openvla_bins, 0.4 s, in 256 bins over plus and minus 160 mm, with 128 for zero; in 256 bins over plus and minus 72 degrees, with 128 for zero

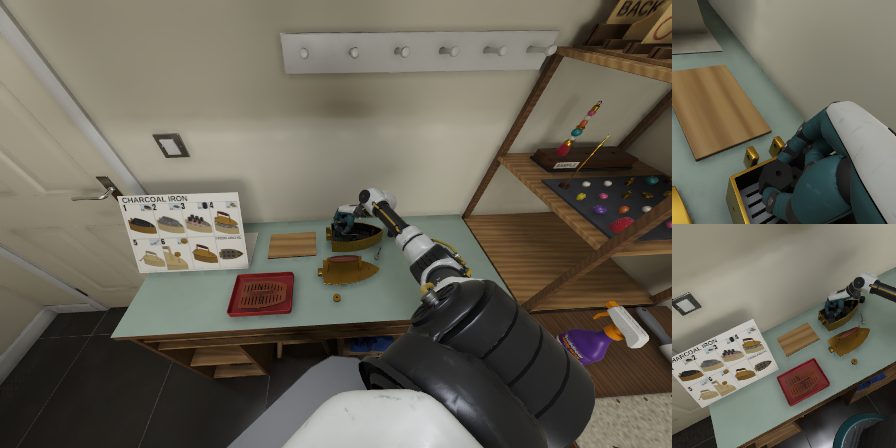R 15 20 895, -32 78 55, -68 -59 44, 12, tips 15 27 124, 16 64 125, 6 45 63, -10 43 56, -22 42 51. Base. Camera 761, 0 -70 -72

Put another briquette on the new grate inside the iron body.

129 136 137 126 131 126 0 128 128 128 128 128 128 128 128 128 128 128 128 128 128 128 128 128 128
